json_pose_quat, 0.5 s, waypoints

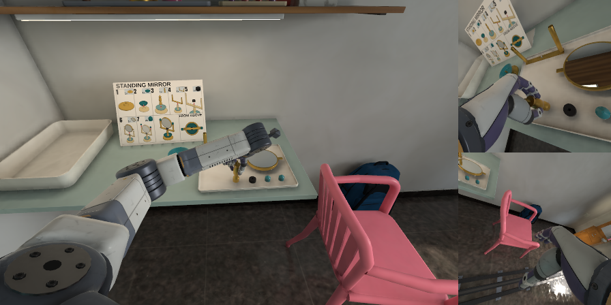R 419 -269 304, 0 0 -100, 99 17 0, 96, tips 15 -12 123, 21 106 124, 4 106 125, -13 107 122, -28 104 102. L 607 370 67, 0 0 -100, -32 -95 0, 19, tips 15 -28 124, 23 -61 125, 6 -62 125, -10 -40 58, -21 -40 53. Base. Head 36 36. Camera 121 52 569, 65 47 -59, 59 -81 0
{"right": {"position": [0.419, -0.269, 0.304], "rotation": [0.001, 0.644, 0.765, 0.001], "gripper": 0.096, "thumb": [0.015, -0.012, 0.123], "index": [0.021, 0.106, 0.124], "middle": [0.004, 0.106, 0.125], "ring": [-0.013, 0.107, 0.122], "little": [-0.028, 0.104, 0.102]}, "left": {"position": [0.607, 0.370, 0.067], "rotation": [0.000, -0.986, 0.165, 0.000], "gripper": 0.019, "thumb": [0.015, -0.028, 0.124], "index": [0.023, -0.061, 0.125], "middle": [0.006, -0.062, 0.125], "ring": [-0.010, -0.040, 0.058], "little": [-0.021, -0.040, 0.053]}, "base": [0.000, 0.000, 0.000], "head": [0.629, 0.632]}

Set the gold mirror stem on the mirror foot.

{"left": {"position": [0.601, 0.421, 0.110], "rotation": [-0.001, -0.997, 0.072, -0.002], "gripper": 0.003, "thumb": [0.016, -0.040, 0.121], "index": [0.022, -0.057, 0.124], "middle": [0.005, -0.055, 0.123], "ring": [-0.011, -0.042, 0.056], "little": [-0.021, -0.042, 0.051]}, "head": [0.627, 0.632]}
